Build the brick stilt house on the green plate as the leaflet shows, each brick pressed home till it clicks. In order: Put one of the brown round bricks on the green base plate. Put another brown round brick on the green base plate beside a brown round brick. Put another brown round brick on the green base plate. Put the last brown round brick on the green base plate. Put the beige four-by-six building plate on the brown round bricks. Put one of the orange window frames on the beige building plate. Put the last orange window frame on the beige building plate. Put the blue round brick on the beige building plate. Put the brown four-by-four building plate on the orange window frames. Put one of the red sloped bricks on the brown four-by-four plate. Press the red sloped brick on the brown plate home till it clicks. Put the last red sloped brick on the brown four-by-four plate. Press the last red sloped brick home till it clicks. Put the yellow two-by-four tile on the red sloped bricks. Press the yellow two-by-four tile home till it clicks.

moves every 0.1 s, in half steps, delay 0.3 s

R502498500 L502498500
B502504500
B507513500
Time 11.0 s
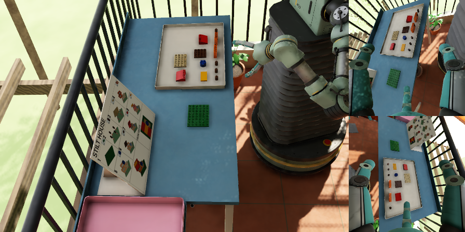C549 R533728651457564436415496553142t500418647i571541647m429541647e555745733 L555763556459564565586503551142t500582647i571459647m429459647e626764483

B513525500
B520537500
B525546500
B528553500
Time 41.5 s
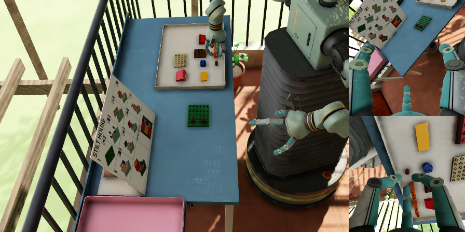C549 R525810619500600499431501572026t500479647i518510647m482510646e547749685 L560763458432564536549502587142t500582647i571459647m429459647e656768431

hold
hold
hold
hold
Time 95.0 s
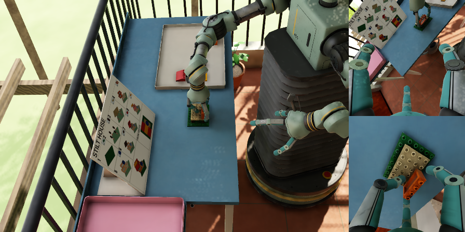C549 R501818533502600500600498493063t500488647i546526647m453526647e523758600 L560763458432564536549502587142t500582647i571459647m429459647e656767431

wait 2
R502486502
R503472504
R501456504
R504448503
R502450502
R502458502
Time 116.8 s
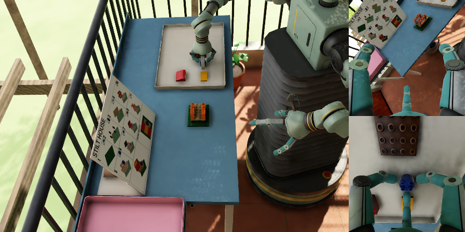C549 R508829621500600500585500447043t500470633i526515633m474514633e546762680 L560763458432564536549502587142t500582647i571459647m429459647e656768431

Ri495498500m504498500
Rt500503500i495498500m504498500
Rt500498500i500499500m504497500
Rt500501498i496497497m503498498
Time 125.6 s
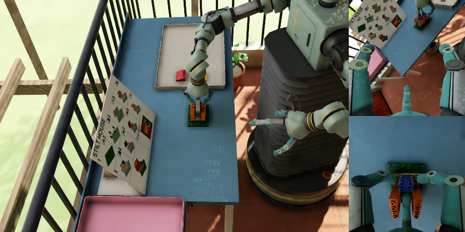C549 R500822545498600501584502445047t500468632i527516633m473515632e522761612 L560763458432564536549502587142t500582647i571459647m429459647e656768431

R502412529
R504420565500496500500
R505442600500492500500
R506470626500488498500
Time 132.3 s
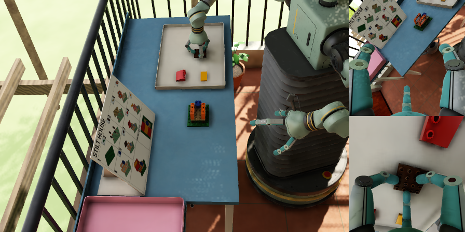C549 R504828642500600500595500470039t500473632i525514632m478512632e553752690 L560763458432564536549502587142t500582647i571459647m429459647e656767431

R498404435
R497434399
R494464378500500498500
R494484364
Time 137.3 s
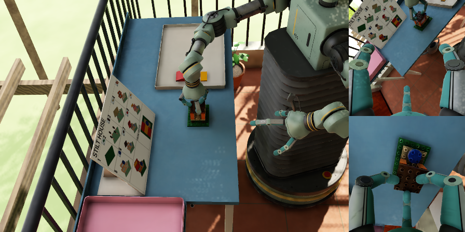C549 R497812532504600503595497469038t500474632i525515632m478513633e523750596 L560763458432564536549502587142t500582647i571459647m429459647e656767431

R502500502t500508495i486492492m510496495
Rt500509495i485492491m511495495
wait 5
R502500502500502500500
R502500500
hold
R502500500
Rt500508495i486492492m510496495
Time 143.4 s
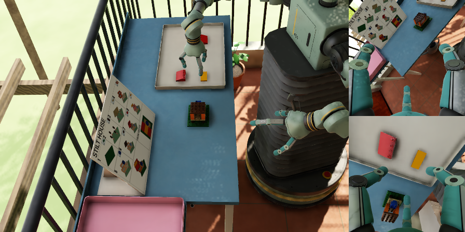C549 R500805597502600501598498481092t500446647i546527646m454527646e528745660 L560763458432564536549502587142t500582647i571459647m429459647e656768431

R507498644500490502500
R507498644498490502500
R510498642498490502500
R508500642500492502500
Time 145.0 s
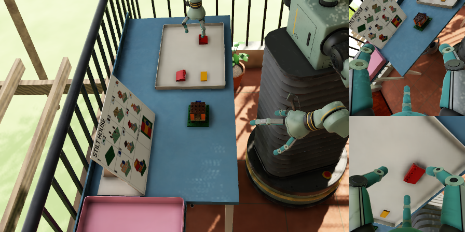C549 R503816671500600500600500498092t500446647i546527646m454527646e566742700 L560763458432564536549502587142t500582647i571459647m429459647e656767431

hold
hold
hold
hold
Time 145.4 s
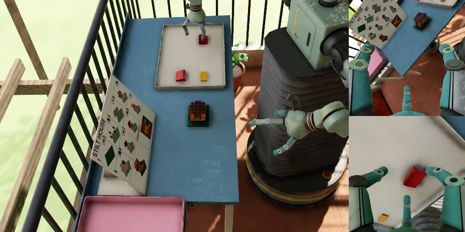C549 R503818672500600500600500498092t500446647i546527646m454527646e566742700 L560763458432564536549502587142t500582647i571459647m429459647e656767431

hold
R503498496
hold
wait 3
R501508496
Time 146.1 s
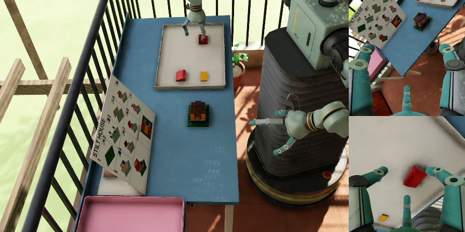C549 R503818671500600500600500498092t500446647i546527646m454527646e566742700 L560763458432564536549502587142t500582647i571459647m429459647e656767431

R501520496
R501530496
R502534498
R502532500
R502528500500502500500
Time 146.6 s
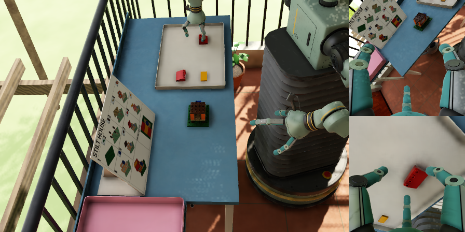C549 R503820670500600500600500498092t500446647i546527646m454527646e565743700 L560763458432564536549502587142t500582647i571459647m429459647e656767431

R502520500
hold
R502502498500500500500
hold
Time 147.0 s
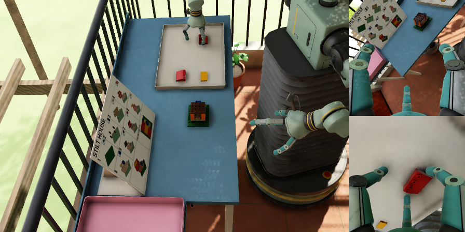C549 R503826670500600500600500497092t500446647i546527646m454527646e564745699 L560763458432564536549502587142t500582647i571459647m429459647e656767431

R502498500
hold
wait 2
Ri491494500m509494500
Ri485491500m515491500
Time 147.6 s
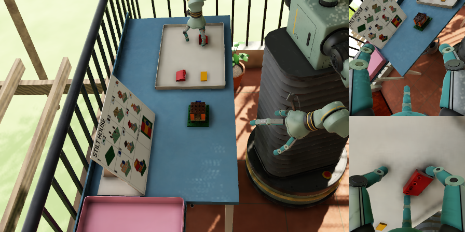C549 R503827670500600500600500497092t500446647i546527646m454527646e564745699 L560763458432564536549502587142t500582647i571459647m429459647e656767431

Ri485491500m515491500
Ri489494500m510494500
Ri485493499m515493499
Ri484495499m515495499
hold
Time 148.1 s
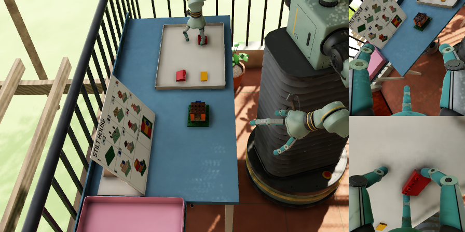C549 R503827670500600500600500497077t500446647i538520647m462519647e564745699 L560763458432564536549502587142t500582647i571459647m429459647e656767431

Rm515498498
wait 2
R502480500
R502458500
R500422500
R501396494
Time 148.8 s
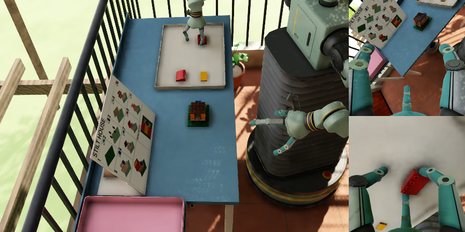C549 R503827670500600500600500497075t500446647i537518648m463518648e564745699 L560763458432564536549502587142t500582647i571459647m429459647e656767431

R500388468
R500400436
R499430399
R498462375500502498500e435494459
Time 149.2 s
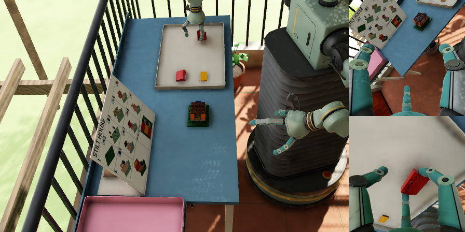C549 R503817670500600500600500497075t500446647i537517649m463518648e565742700 L560763458432564536549502587142t500582647i571459647m429459647e656767431

R498482361e424502448
R499492357
R499494357
R499494357500502500500
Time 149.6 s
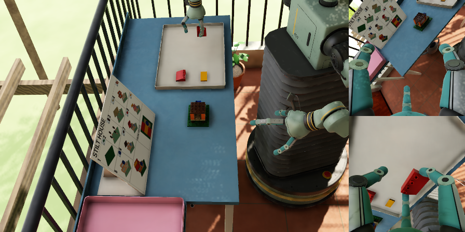C549 R503804654500600500600500496075t500446647i537517649m463518648e557740695 L560763458432564536549502587142t500582647i571459647m429459647e656767431

R499494357
R499494357
R497494356498502500500
R497496354
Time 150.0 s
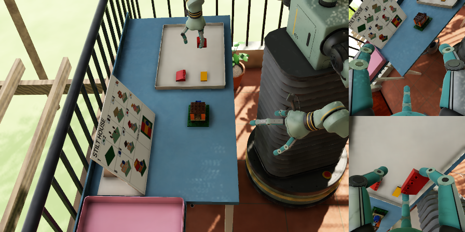C549 R502803630501600500600499496075t500446647i537517649m463518648e544742683 L560763458432564536549502587142t500582647i571459647m429459647e656767431

R497496356
R499496357
R499494357500502500500
R499494357
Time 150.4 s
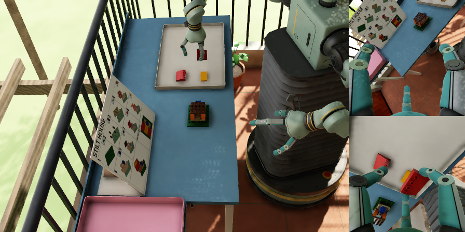C549 R501803606501600500600499495075t500446647i537517649m463518648e531744666 L560763458432564536549502587142t500582647i571459647m429459647e656768431

R498494359
R498494359
R498494359498502502500
R498494359
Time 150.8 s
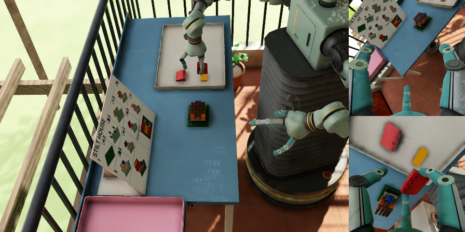C549 R500802582501600500600499494075t500446647i537517649m463518648e522745645 L560763458432564536549502587142t500582647i571459647m429459647e656768431

R498494359
R498494361500502500500
R498498373
R498502391
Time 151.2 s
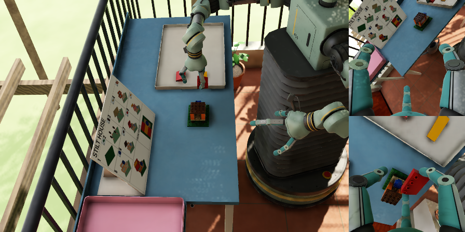C549 R500802558501600500600499493075t500446647i537517649m463518648e519745623 L560763458432564536549502587142t500582647i571459647m429459647e656768431

R500516425
R501524460
R502524486
hold
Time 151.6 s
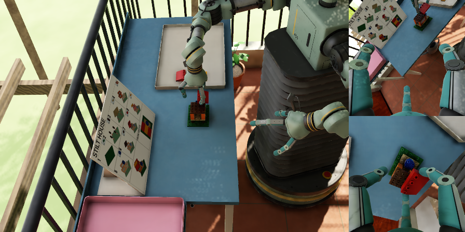C549 R499802537502600501600498492075t500446647i537517649m463518648e520744602 L560763458432564536549502587142t500582647i571459647m429459647e656768431

hold
hold
hold
hold
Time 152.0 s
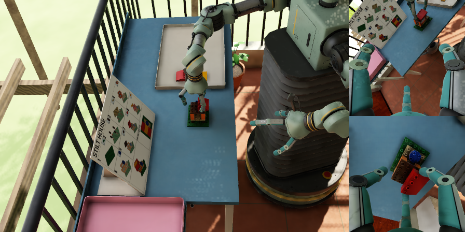C549 R499806533501600500600499492075t500446647i537517649m463518648e521746600 L560763458432564536549502587142t500582647i571459647m429459647e656767431

hold
R501498504
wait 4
R501496504
hold
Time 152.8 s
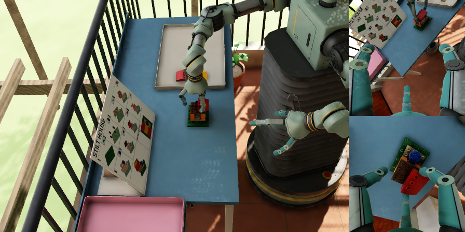C549 R499806533501600500600499492075t500446647i537517649m463518648e521746600 L560763458432564536549502587142t500582647i571459647m429459647e656768431

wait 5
R502504502500502502500
R500508502500504502500
R501512504
R501508504
R502504502
R502500502
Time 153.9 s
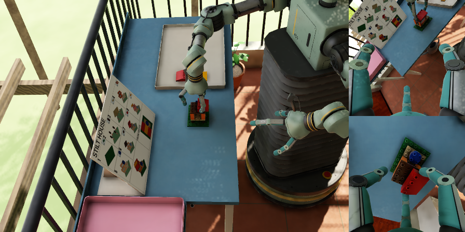C549 R499807533501600500600499491075t500446647i537517649m463518648e521746601 L560763458432564536549502587142t500582647i571459647m429459647e656768431

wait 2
R502502502
R502504502
hold
R502504502
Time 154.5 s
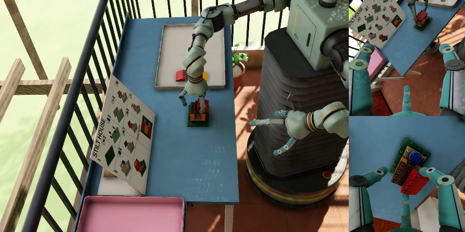C549 R499808533501600500600499490075t500446647i537517648m463518648e521747601 L560763458432564536549502587142t500582647i571459647m429459647e656768431

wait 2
Ri512507500m487507500
Ri518511499m482511499
Ri520512499m480512499
Ri509506499m492506499
Ri497500499m504500499
Ri492498499m508498499
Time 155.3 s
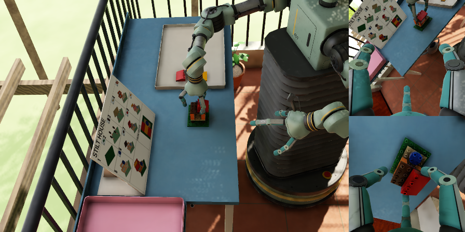C549 R499809534501600500600499490087t500446647i544522649m455522648e521748600 L560763458432564536549502587142t500582647i571459647m429459647e656767431

Ri492498499m507498499
Rm504499500
Ri498500500
hold
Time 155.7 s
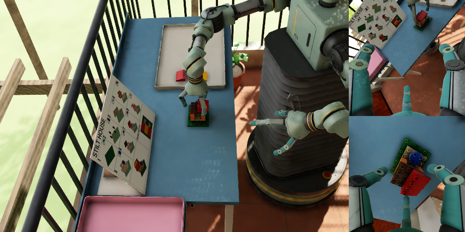C549 R499809533501600500600499490094t500446647i549526647m452527647e521748601 L560763458432564536549502587142t500582647i571459647m429459647e656767431

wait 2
R502480502t500508500i493496500m507496500
R502464502t500511498i490495496m510495496
R502452502t500512496i490495495m510494494
R502456502t500511493i489494490m511494490
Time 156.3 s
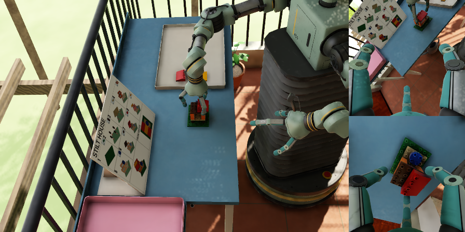C549 R499808533501600500600499490088t500447647i545525647m455525647e521748601 L560763458432564536549502587142t500582647i571459647m429459647e656768431

R502468502t500511490i489494489m511494489
R502480502t500512490i491495491
Rt500510496i494497500m506497499
Rt500496502i500500498m500500498
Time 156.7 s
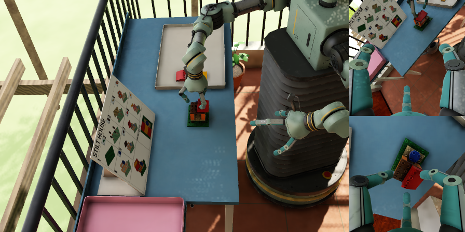C549 R499802533500600500600500490059t500461641i532519640m468518639e521744601 L560763458432564536549502587142t500582647i571459647m429459647e656768431

Rt500496501i499499499m501499499
Rt500497497i500500497
Rt500504496
Rt500507496i492495495m509495495
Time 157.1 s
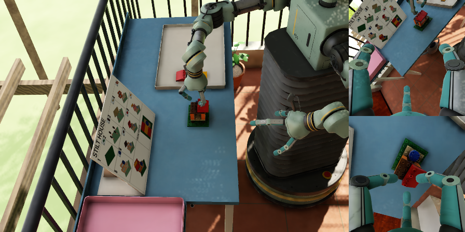C549 R499801533501600500600499490045t500468637i526515635m474515634e520742601 L560763458432564536549502587142t500582647i571459647m429459647e656768431

R504502503t500503499i500499500m500500499
R506512503500498500500t500503499i495497498m505497498
R508520503t500499500i504502502m496503502
R508526503500496500500
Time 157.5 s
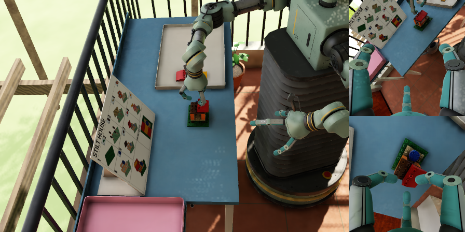C549 R499801533501600500600499490036t500472632i521512631m479512630e520742601 L560763458432564536549502587142t500582647i571459647m429459647e656768431

R508528503
R508526503500498502500m498501501
R506522503500498502500
R504520503
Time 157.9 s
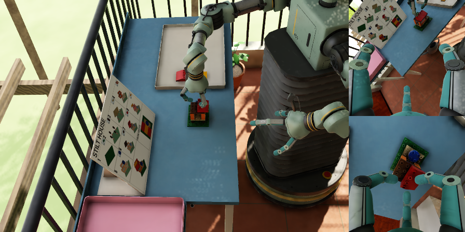C549 R500805533501600500600499492041t500471632i525514632m476514632e521745601 L560763458432564536549502587142t500582647i571459647m429459647e656768431

R504518503
R502516502
R502520502i500501501
R502524502
